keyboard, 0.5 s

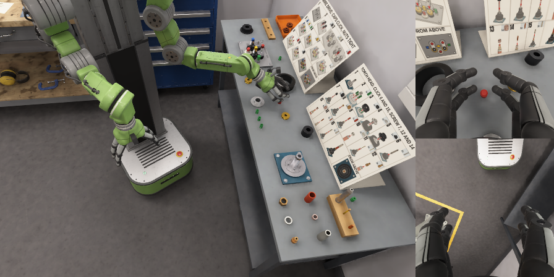R -230 787 472, 0 100 0, 83 0 56, 126, tips 18 -74 147, 18 74 147, -18 74 147, -18 -74 147. L 378 897 848, 82 56 -13, -15 0 -99, 28, tips 19 22 146, 18 -22 146, -18 -22 147, -18 22 147. Base. Camera 1761, 2 83 55, 100 -2 0

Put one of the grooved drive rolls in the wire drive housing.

L> a3 r14 s36 i3 q2 j28 z4 thumb 0 2 0 index 0 -1 0 middle 0 -2 0 ring 0 3 0
